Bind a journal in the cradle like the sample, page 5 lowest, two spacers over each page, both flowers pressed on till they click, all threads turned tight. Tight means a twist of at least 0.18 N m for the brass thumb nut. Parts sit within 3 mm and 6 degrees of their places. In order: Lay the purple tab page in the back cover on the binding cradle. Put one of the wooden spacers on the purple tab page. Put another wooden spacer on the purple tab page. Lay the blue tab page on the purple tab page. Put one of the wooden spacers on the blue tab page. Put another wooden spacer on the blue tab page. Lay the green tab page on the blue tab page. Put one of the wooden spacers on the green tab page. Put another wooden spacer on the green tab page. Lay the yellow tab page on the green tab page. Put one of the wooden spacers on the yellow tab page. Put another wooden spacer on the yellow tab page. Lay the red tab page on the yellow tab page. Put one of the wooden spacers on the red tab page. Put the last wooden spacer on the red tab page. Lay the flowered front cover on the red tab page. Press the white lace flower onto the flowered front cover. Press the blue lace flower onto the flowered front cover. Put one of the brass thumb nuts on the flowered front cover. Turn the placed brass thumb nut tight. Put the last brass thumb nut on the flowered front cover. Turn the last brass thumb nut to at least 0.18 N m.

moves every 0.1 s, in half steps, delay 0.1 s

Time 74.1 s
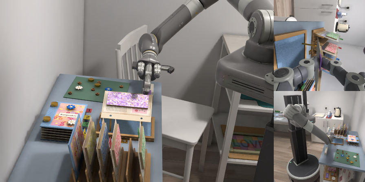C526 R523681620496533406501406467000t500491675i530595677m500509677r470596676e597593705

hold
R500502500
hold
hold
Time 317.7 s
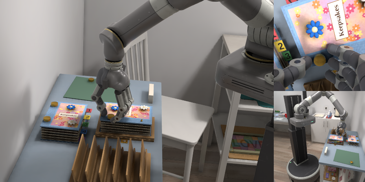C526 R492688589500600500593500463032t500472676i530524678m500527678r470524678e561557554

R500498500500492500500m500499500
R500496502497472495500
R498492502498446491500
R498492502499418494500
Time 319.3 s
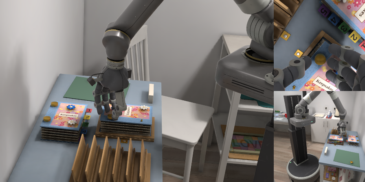C526 R492686588497600503428495569031t500472676i530526678m500526678r470525678e556539588

R502500502500390500500
R502500502500392500500
R502500502498392498500
R501500504498390498500
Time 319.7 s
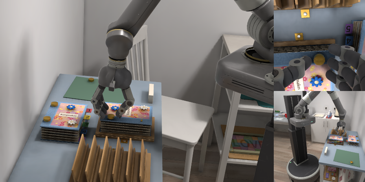C526 R493686589496600500401496491031t500472676i530526678m500526678r470525678e554538600

R499500504500390500500
R500500502500392500500
R500500502500392500500
R497500503498390500500
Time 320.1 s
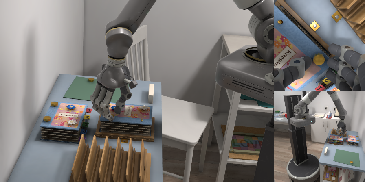C526 R493686589497600497433496426031t500472676i530526678m500526678r470525678e553539610

R498500502498390500500
R498500502500392500500
R498500500500392500500
R498502500500392500500e489518532
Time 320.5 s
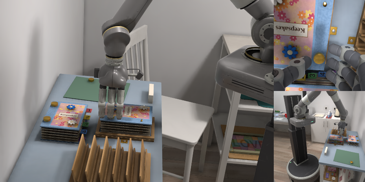C526 R492686589501600496522496403031t500472676i530526678m500526678r470525678e550543624

R498502500500390500500
R500502498500390500500
R498504500500390500500
R498506500500392500500
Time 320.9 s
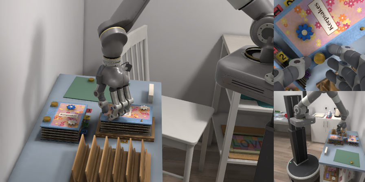C526 R492686589504600498588496453031t500472676i530526678m500526678r470525678e547548630

R498508498500398500500
R500508498500418500500
R500508500500446500500t500505500i500495500m500495500r500495500
R502506498500474500500
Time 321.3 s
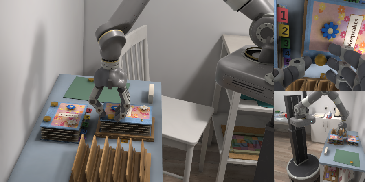C526 R492688589505600501599495514030t500473676i530525678m500526678r470525678e545552634

R500504500t500505500i500495500m500495500
R500508500t500501500i500499500m500499500r500501500
R498510500t500503499i500499500m500497499r500499500
R500510500t500508497i500497499m500494498r500497499
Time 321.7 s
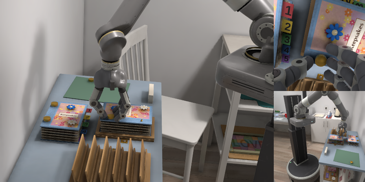C526 R491688589504600501598496517025t500477675i530521678m500525679r470522678e545552634

Rt500514495i500493498m500490497r500493498
Rt500514494i500493497m500489496r500493497
Rt500512496i500493498m500488497r500493498
Rm500487497
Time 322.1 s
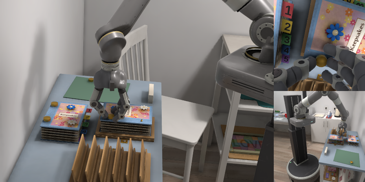C526 R491689589504600501598496517019t500482673i530514676m500525678r470515675e544552633

R502506500500506500500
R502506500500520500500m500486497
R502506502500538500500t500511496i500499500r500499500
R502506502500558500500
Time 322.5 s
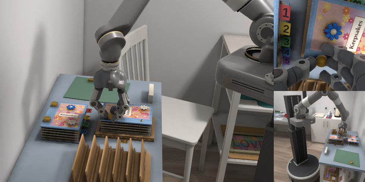C526 R491689589504600500600496503018t500483673i530512675m500525678r470512675e545552633

R503506503500572500500
R503506503500576500500i500499500m500485496r500499500
R504506501500578500500
R504506501500578500500
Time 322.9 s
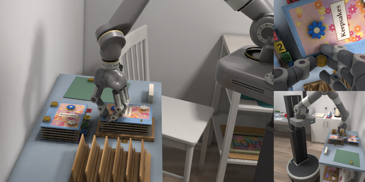C526 R491689590504600498587496451018t500483674i530511675m500525678r470511675e546549630

R504506501500578500500
R506506501500576500500
R508506502500576500500
R508506500500578500500
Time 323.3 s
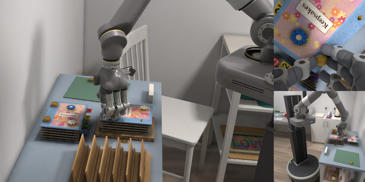C526 R491689590502600496553496415018t500483674i530511675m500524678r470511675e547547627

R508506500500578500500
R507506497500578498500
R509506498500574498500
R509506496500558500500
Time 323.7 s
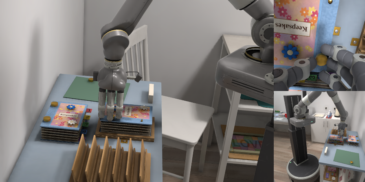C526 R491689590499600496492496400017t500484673i530511675m500524678r470511675e549544620

R509506496498540500500m500485496
R509506496498522498500
hold
Rm500484495
